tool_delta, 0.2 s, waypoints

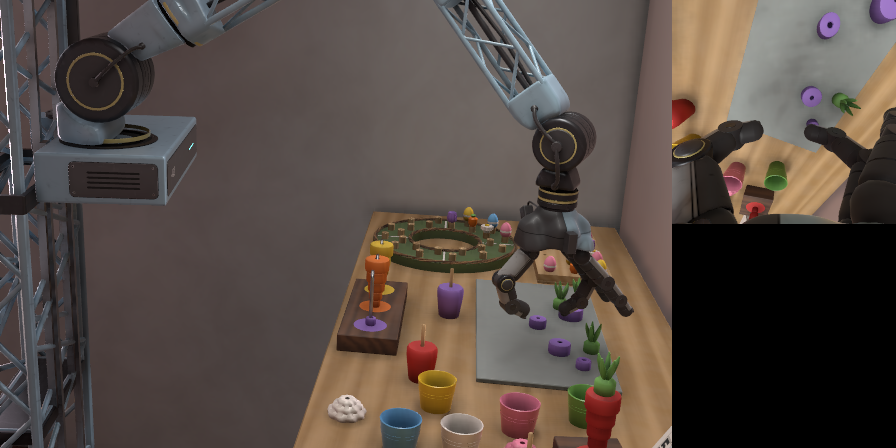R 349 542 1334, -1 100 1, 98 1 21, 51, tips 0 -38 160, 30 125 157, 0 36 162, -30 125 157. Base. Camera 636, 1 29 96, 100 -3 0

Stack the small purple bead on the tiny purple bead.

R477543520499500501501t500499500i500500500m500500500r500500501
